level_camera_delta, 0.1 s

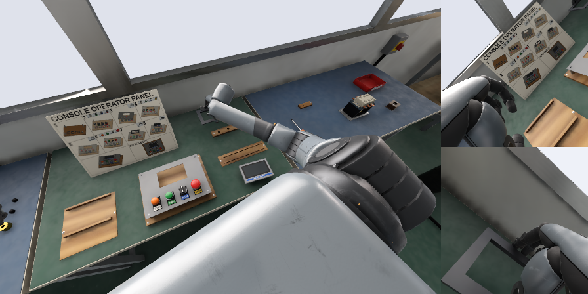R -43 605 604, 0 100 4, -38 -3 92, 96, tips 17 -15 121, 29 101 125, 6 101 124, -17 100 121. L -530 424 29, 0 100 0, 14 0 -99, 19, tips 18 -21 108, 26 -70 109, 6 -44 75, -13 -40 67. Base. Head -33 57. Camera 714, 0 84 54, 100 0 0

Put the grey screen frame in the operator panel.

R477499458499500500489t500505501i500498500m500498500r500499501 L500500500500500500501t501500500i500500500m500500500r500500500 B500500500 E500500
